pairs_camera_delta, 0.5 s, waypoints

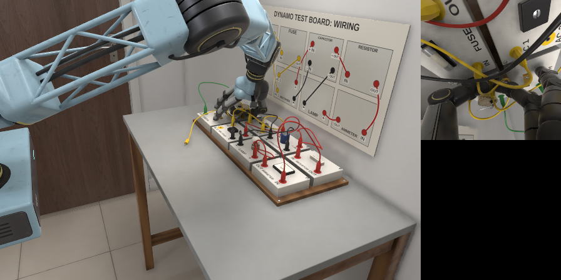R 118 -93 1161, -14 63 76, -99 -15 -6, 3, tips 0 -13 157, 30 95 176, 0 13 163, -30 94 176. Camera 503, 0 -89 -46

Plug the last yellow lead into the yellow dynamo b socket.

position x=-1 y=+8 z=+5 rotation rx=-0.3 ry=-0.1 rz=+0.1 grip=-3 thumb thumb_x=+0 thumb_y=+23 thumb_z=-16 index index_x=+0 index_y=-1 index_z=+1 middle middle_x=+0 middle_y=-40 middle_z=-35 ring ring_x=+0 ring_y=+1 ring_z=+0
